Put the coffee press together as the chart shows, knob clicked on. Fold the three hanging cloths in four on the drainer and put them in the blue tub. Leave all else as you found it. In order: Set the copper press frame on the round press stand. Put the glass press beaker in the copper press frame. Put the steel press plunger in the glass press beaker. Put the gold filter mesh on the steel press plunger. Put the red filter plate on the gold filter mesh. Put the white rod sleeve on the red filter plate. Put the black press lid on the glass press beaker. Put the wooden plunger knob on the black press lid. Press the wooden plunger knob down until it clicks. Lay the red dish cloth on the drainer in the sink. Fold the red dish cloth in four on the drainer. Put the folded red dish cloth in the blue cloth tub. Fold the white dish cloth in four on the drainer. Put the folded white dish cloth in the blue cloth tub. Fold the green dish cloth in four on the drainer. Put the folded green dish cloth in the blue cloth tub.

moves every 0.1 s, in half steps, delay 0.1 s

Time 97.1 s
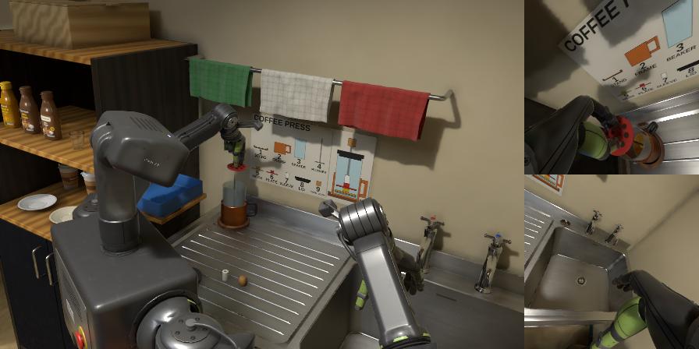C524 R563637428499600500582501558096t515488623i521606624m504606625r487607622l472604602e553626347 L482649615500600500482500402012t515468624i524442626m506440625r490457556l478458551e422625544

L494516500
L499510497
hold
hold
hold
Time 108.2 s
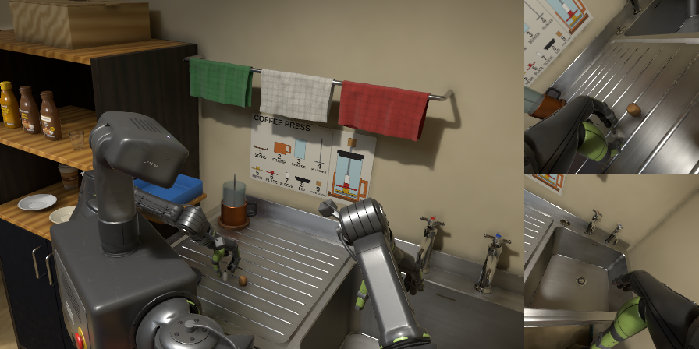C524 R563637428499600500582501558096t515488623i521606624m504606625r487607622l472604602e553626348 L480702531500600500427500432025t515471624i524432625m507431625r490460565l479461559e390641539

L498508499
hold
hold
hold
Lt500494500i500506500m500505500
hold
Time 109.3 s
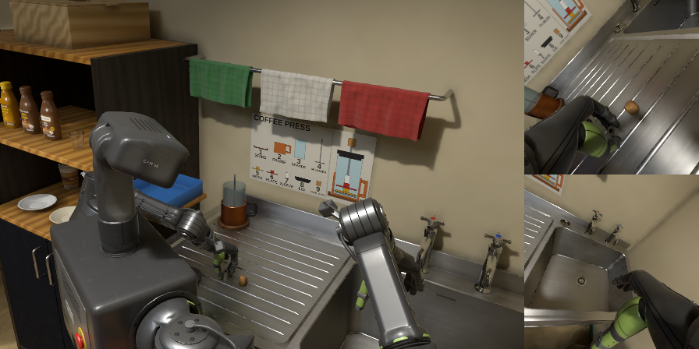C524 R563637428499600500582501558096t515488623i521606624m504606625r487607622l472604602e553626348 L480703531500600500427500432012t515468625i524441627m507441626r490460566l478461560e390641539

L499498497t500492497i499504498m499502498r500500499l501500499
Lt501488496i498505498m499504498r500500497l501500497
Lt502486496i498507498m499506498
Lt502488496r500500497l501500497
Li499508497r500500497l501500497
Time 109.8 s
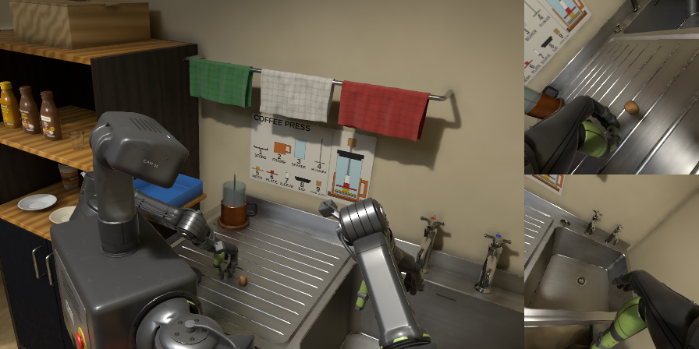C524 R563637428499600500582501558096t515488623i521606624m504606625r487607622l472604602e553626348 L480703531500600500427500432010t515466624i524441626m506441625r490460563l479461557e390641539

hold
Lr500500497l500500498
hold
L498488499r499500497l500499498
L498470499
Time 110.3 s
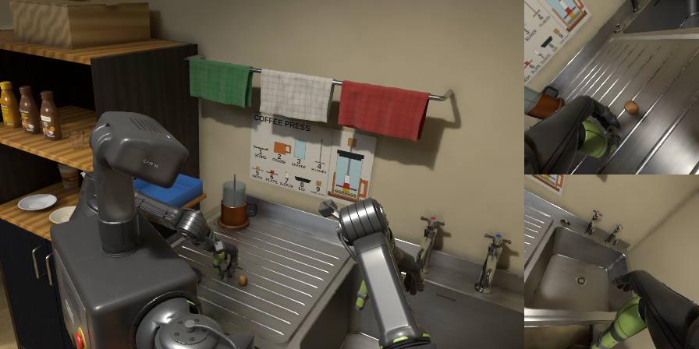C524 R563637428499600500582501558096t515488623i521606624m504606625r487607622l472604602e553626348 L480703531500600500427500432009t515466624i525442626m506441625r491460559l479461554e390641539

L498454499
L499444497r500499499l500499499
L501434498
L500426500
L499420508r500499499l500499499
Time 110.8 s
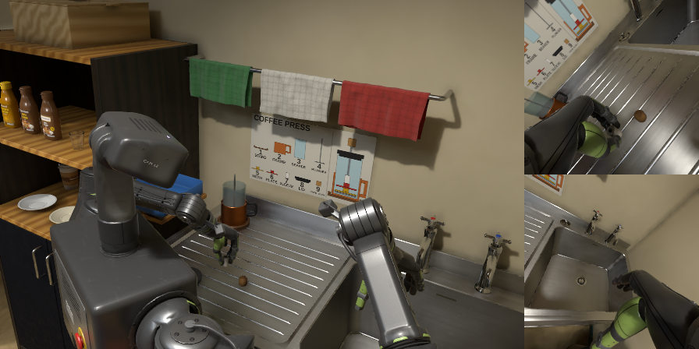C524 R563637428499600500582501558096t515488623i521606624m504606625r487607622l472604602e553626348 L480687531500600500427500432009t515466624i525442626m506441625r490459557l478459552e389637539

L500414517
L500418532500494500500
L501426552500486500500r500498499
L504440568500480500500
L504452579500476500500
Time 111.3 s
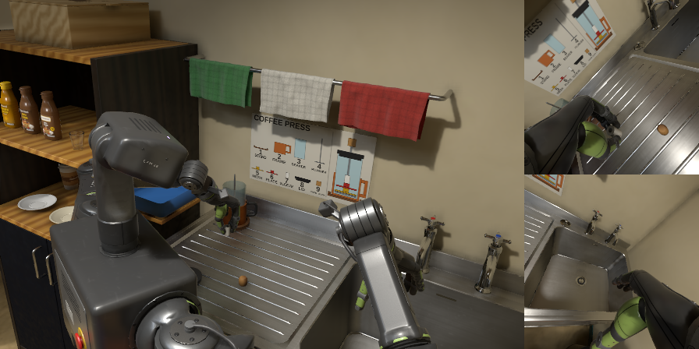C524 R563637428499600500582501558096t515488623i521606624m504606625r487607622l472604602e553626348 L481666543500600500433500425009t515466624i525442626m506441625r490457556l478458551e390632540

L503458585500476500500
L505462586502478501500e527492508
L505462586502478501500e529490509
L504462583502478501500
L504462583502478501500
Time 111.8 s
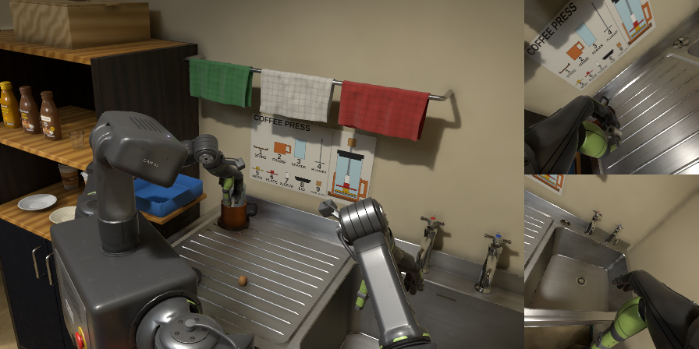C524 R563637428499600500582501558096t515488623i521606624m504606625r487607622l472604602e553626348 L482657565500600499449499414009t515466624i525442626m506441625r490457556l478458551e396631541

R499498497 L504462583503478499500
L503464585503478499500
L503466587502478501500
L501470586502480501500
L497478585503482499500
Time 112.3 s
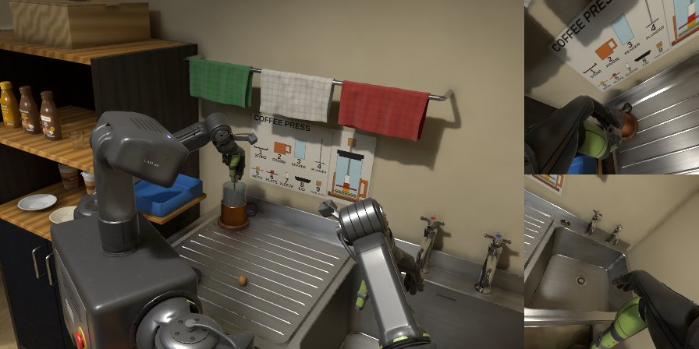C524 R563637428499600500582501558096t515488623i521606624m504606625r487607622l472604602e553626348 L483648589499600499468499405009t515466624i525442626m506441625r490457556l478458551e407629544

L494488581503486499500
L492496574503488499500
L492502565503490499500i498508497m501505497
L491504557504492501500
L491508544504494501500
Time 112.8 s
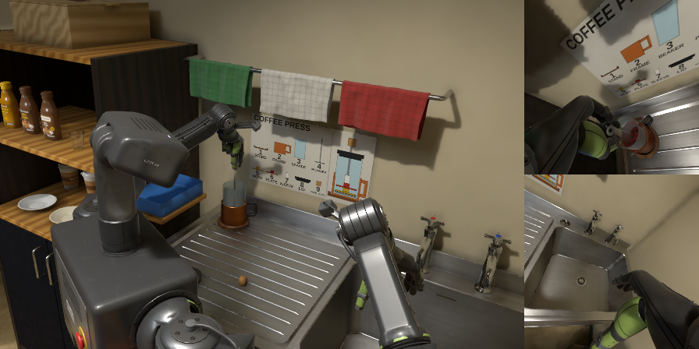C524 R563637428499600500582501558096t515488623i521606624m504606625r487607622l472604602e553626347 L481647611500600499481499402010t515467624i524443626m507441625r490457556l478458551e420626544

L495518528503496499500
Re502500501 L498522512e503502499
L499520504
L498510499
hold
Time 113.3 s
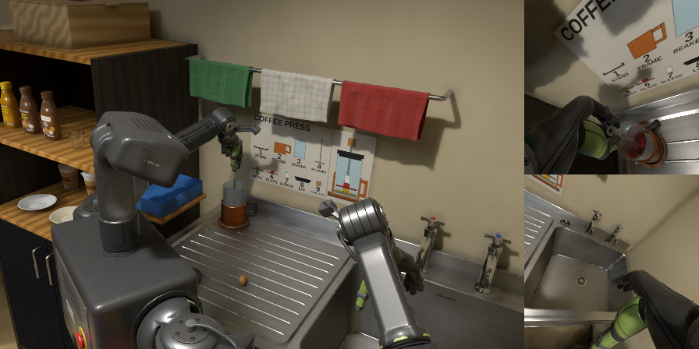C524 R563637428499600500582501558096t515488623i521606624m504606625r487607622l472604602e553626347 L481653616500600500482500402010t515467624i524443626m507441625r490457556l478458551e421627544

hold
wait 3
L500498496
hold
hold
hold
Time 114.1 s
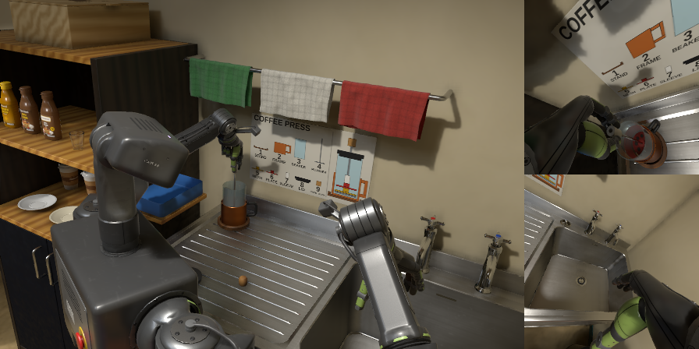C524 R563637428499600500582501558096t515488623i521606624m504606625r487607622l472604602e553626347 L481653616500600500482500402010t515467624i524443626m507441625r490457556l478458551e421627544

L499500497
L501504498
L501506498
L500508496
L500508496t503488497m499504499
L499506497
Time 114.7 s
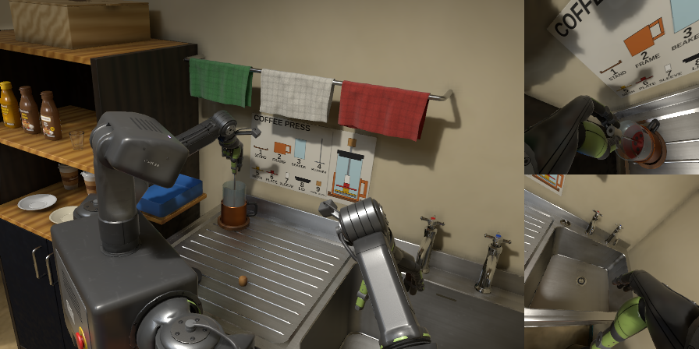C524 R563637428499600500582501558096t515488623i521606624m504606625r487607622l472604602e553626347 L481655616500600500482500402010t515467624i524443626m507441625r490457556l478458551e421628544

L499506497
L497508497
L497508497
L499508497
L499508497
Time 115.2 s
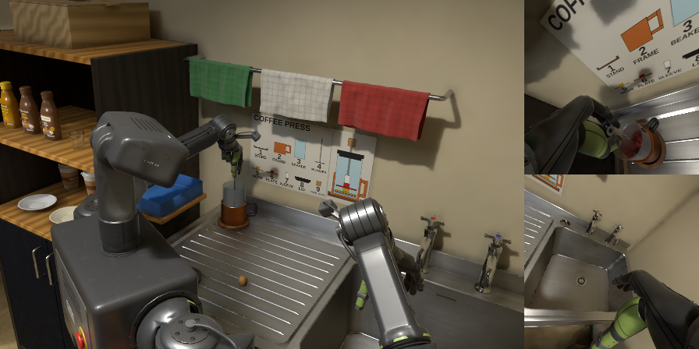C524 R563637428499600500582501558096t515488623i521606624m504606625r487607622l472604602e553626347 L481658616500600500482500402010t516466624i524442626m506441625r490457556l478458551e420629544

L499506497
L499506497
L499508497
L499508497
L500506496
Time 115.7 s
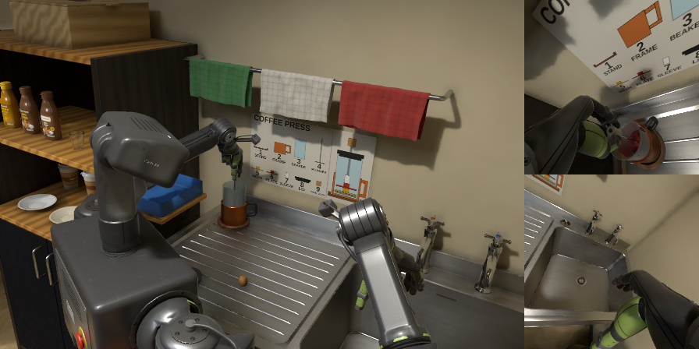C524 R563637428499600500582501558096t515488623i521606624m504606625r487607622l472604602e553626347 L481661616500600500482500402010t516466624i524442626m506441625r490457556l478458551e419631544

hold
L499500497
L499498497
hold
L499498497
